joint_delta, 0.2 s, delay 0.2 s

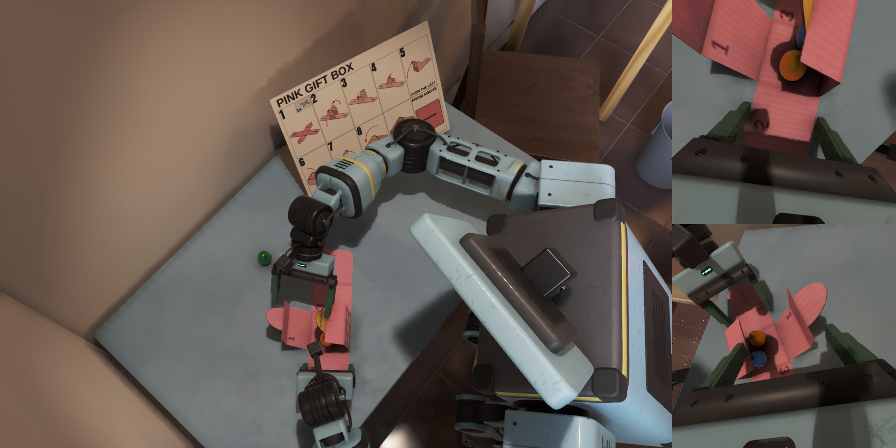R joints 119 23 -73 84 -76 66 -26, 588 29 95, 1 68 -73, 99 -9 -7, 109. L joints 93 43 -49 113 -96 87 -21, 511 140 15, 8 -47 -88, -99 -16 0, 89. Torso joints 253. Base. Camera 401 377 1321, 11 -41 -91, -98 -19 -4

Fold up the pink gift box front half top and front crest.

R489446526401576593324499 L498500498502494498499497 B500500500
